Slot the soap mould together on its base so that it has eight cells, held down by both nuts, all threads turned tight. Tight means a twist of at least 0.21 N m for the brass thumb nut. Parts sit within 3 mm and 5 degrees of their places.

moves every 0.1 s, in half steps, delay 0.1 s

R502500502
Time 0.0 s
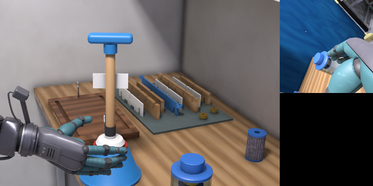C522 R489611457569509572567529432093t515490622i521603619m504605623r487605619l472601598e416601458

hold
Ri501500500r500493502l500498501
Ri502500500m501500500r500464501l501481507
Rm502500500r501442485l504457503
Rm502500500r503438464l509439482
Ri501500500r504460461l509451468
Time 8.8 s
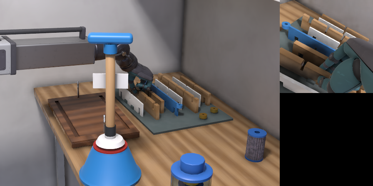C522 R505661649489597523590500543007t515536621i523558622m507558623r491530575l483531566e465610609

R500448498r500499496l501499496
R500424498m499487494r500499496l501499496
R489410494r500499496l501499496
R468410486
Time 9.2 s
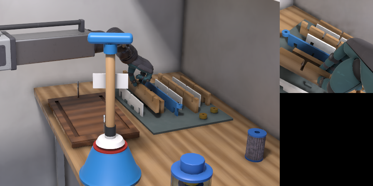C522 R505651649489597523591500543007t515536622i523557622m506558623r492529571l484530562e465602609

R443426476502502500500r500499496
R423450469
R410472464500502502500r500500496l500501499
R404488461500502502500
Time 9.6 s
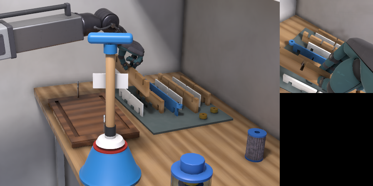C522 R494636645490597524591499542007t515536622i523557622m506558623r492528568l484530559e454590605

R402496461500502502500
R402500461500502500500
R406500463500502500500r500500497l500501500
R410500464500502502500
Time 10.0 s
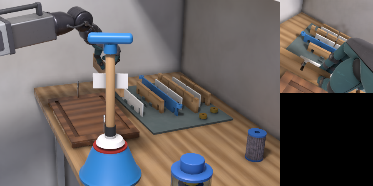C522 R474634638490597524592499540007t515536622i523557622m506558623r492528566l484531557e434589597

R424500467
R443500476
R466500485
R487500492
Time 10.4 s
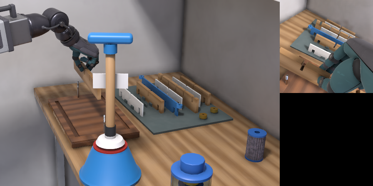C522 R457634632490596524592500539007t515536622i523557622m506558623r492528565l483532557e418589590

hold
hold
B499499500
B494494500
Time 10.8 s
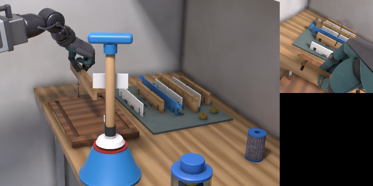C522 R455634631490597524592500539007t515536622i523557622m506558623r492528565l483532557e416589589

B484484500
B473473500
B466467500
B466466500
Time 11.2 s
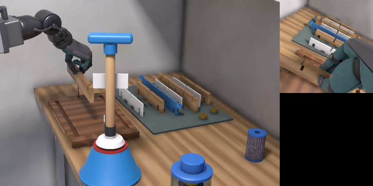C522 R452635624489597524592501539007t515536622i523557622m506558623r492528565l483532557e413589581

R500500502 B470470500
B479479500
hold
hold
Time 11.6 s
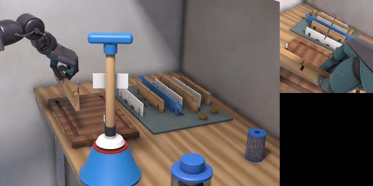C522 R444634607490596524592500539007t515536622i523557622m506558623r492528565l483532557e405589566

hold
hold
hold
hold
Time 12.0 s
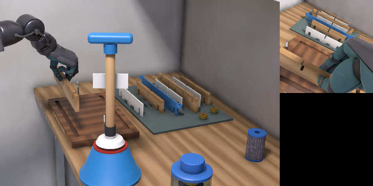C522 R444635608490597524592500539007t515536622i523557622m506558623r492528565l483532557e405589566

hold
hold
R502512498498500500500
R504528501496500501500
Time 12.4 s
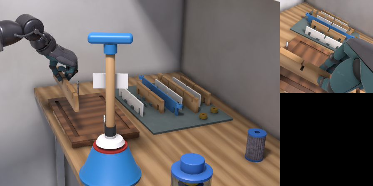C522 R444635607490597524592500539007t515536622i523557622m506558623r492528565l483532557e405589566

R504546501496500501500
R504558501496500501500
R502564500496500499500
R502562500
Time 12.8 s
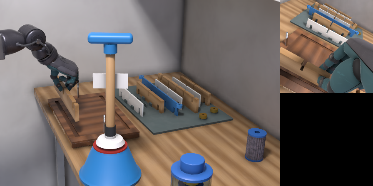C522 R444647608489597521592502539007t515536622i523557622m506558623r492528565l483532557e406598567

R502552498
R502538498
R502520498
hold
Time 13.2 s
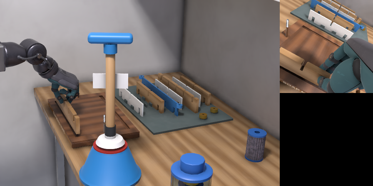C522 R444655608489597520592502539007t515536622i523557622m506558623r492528565l483532557e406604568

hold
hold
R500502498
R500506498498502502500t502523490m499487493r500501498
R502510498
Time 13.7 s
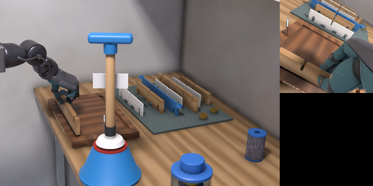C522 R444656608489597520592502539007t515536622i523557622m506558623r492528565l483532557e405605568

R502510498
R502510498
R502508498
hold
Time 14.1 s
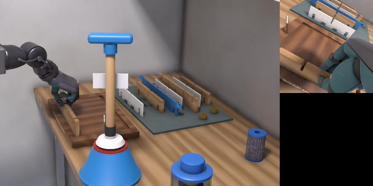C522 R444658608489597520592503538007t515536622i523557622m506558623r492529564l483532556e406607568

R500500498
hold
Rt502521491i499492497m499488494
Rt501510497i499496499m500495498r500500499
Rt500499500i500501500m501500500r500500501l499500500
Rm500501500r499500500l500500499
Ri500501500r500500499l501500500
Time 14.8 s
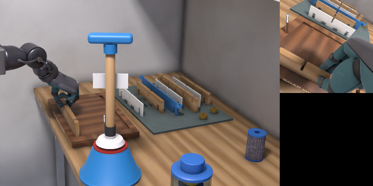C522 R444658608489597520592503538008t515535622i523558622m506558623r492529564l483532556e405607568

Rt500500499i500501500m499501499r500500499l501500500
Rt500499500i500502501m500502500r500500501l500500501
Rt500495500i500506501m500507500r500500503l500500502
Rt500494500i500506501l500499506
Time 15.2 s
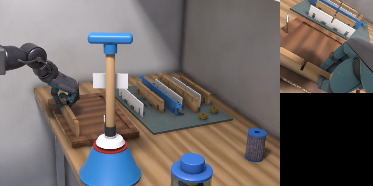C522 R444658608489597519592503538012t514533622i523560622m506561623r492529565l483532556e405607568

Rt500496500r499501509l500500510
Rl500500506
Rr499501506l500501508
Rr500501503l500501506
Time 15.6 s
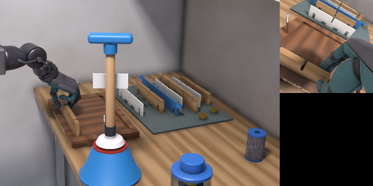C522 R444658608489597519592503538022t514529622i523566623m506566623r492529573l482531564e405607568

R502486498r500501503
R502466500r500501502
R516450516l500501502
R533444541
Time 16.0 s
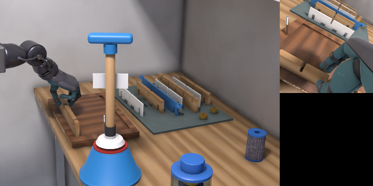C522 R444655608489597520592503538023t514528622i523566623m506566623r491531578l482532569e405604568

R551454568502498500500
R561472585502498498500
R568490594502498498500t501499500i500502499m500501499
R568496594504498499500
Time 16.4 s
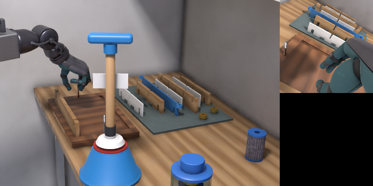C522 R455646623489597520592502539023t514528622i523566623m506566623r491531578l482532570e418597585

R570500594m500501500
R568500594504498499500
R570500594
R568500594504498499500
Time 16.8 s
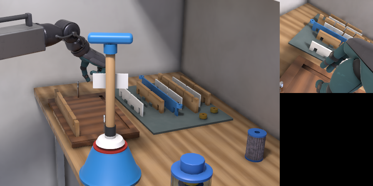C522 R467646640489597521591502540025t515528622i523567623m506568623r491531578l482532570e430597598

R566500594504498499500
R565500588
R555500572
R541500554
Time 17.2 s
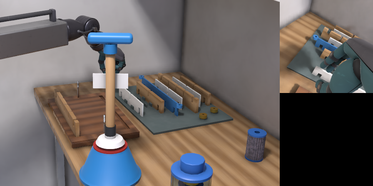C522 R482646662489597522591501542025t515528622i523567623m506568623r491531578l482532570e446597620

R522500531502498498500
R509500511
R502498500502500500500
hold
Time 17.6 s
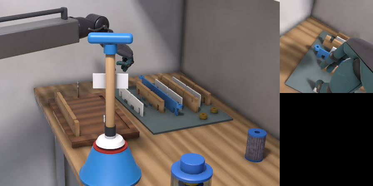C522 R486646668489597523590500543025t515528622i523567623m506568623r491531578l482532570e449598624

hold
B504498500
B514495500
B528490500
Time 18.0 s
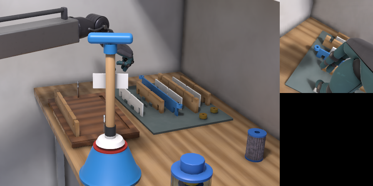C522 R486645668489597523591500542025t515528622i523567623m506568623r491531578l482532570e450598623

B541485500
B550481500
B556479500
B559478500
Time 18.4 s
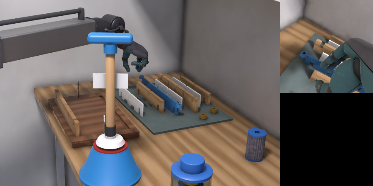C522 R506646667489597523591500542025t515527622i523567623m506568623r491531578l482532570e473598623

B558478501
B554480501
B547482500
R498498498 B537486500
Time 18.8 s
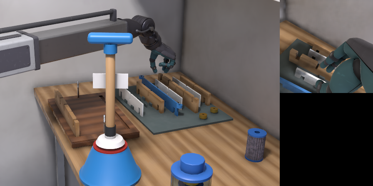C522 R531646667489597523591500542025t515527622i523567623m506568623r491531578l482532570e496598622

B524491500
hold
hold
hold
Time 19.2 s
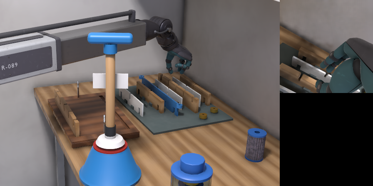C522 R540646666489597523591500542025t515527622i523567623m506568623r491531578l482532570e502597622

hold
hold
hold
hold
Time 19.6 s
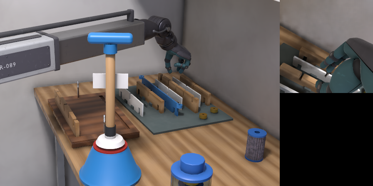C522 R539646666489597523591500542025t515527622i523567623m506568623r491531578l482532570e503598622

R503514496
R505532497
R506552497
R505560497
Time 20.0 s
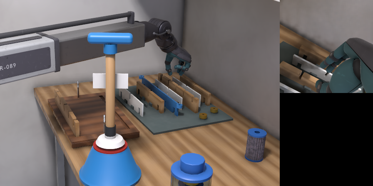C522 R540649666489597523591500542025t515527622i523567623m506568623r491531578l482532570e503600622

R502554498
R500542498
R500522498
hold
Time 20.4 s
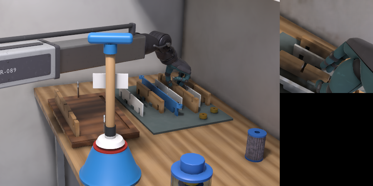C522 R540660666489597523591500542025t515527622i523567623m506568623r491531578l482532570e503610622

hold
Rt500502500i501494499m500498500
Rt500505500i501491499m500495500
Ri500492499m500494500
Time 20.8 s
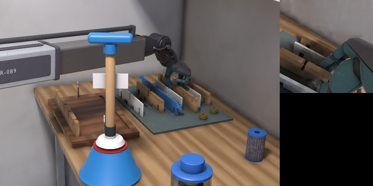C522 R540661666489597523591500542022t515528622i524564623m506567623r491531578l482532570e503611622

Rt500504500m500494500
Rt500504500i500496499m500494500
Rt500504500i500495499m500494500
Rt500504500i499500500m500494500
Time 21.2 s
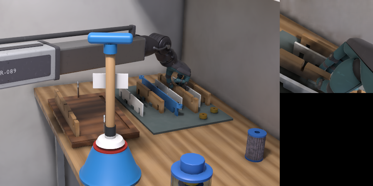C522 R540661666489597523591500542011t515533622i524558622m506559623r491531578l482532570e503611622

Rt500501499i499500500m500499499
Rt501510496i499496499m500495497r500500498l500500499
Rt502518492i499490497m500491495r500499496l501499496
R502496498t502524490i498488496m499487494
R502482498t502522490r500499496l502499496
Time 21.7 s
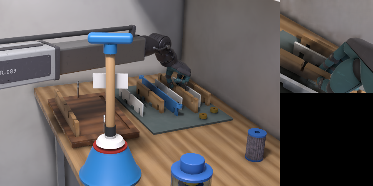C522 R540661666489597523591500542007t516535621i524557622m507558623r491531576l482532568e503611622

R500460498t502523490i497488496r500499496l502500496
R498432498r500499496
R495410495i498488496r500499496l501499496
R478408481r500499496l500499496
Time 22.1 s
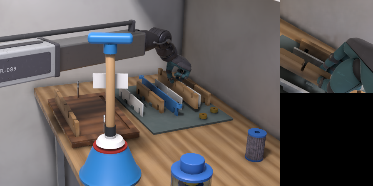C522 R540651666489597523591500542007t515535622i523556622m505557623r492530572l484531563e503600621

R458416464500502500500
R436440449i498489496r500499496l500500497
R421464439r500499496
R414484434
